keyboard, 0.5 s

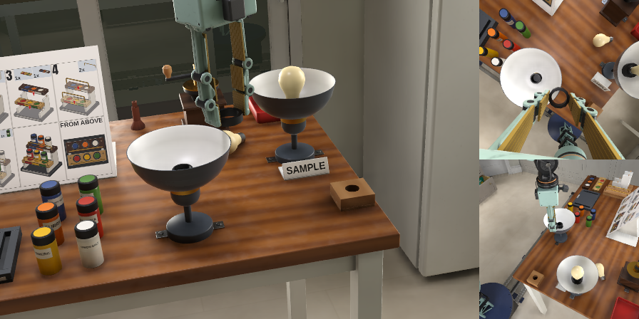R -58 465 1138, 2 100 0, 77 -2 63, 53. Camera 703, -3 45 89, 100 7 0

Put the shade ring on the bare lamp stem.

> a76 f45 s28 q7 x7
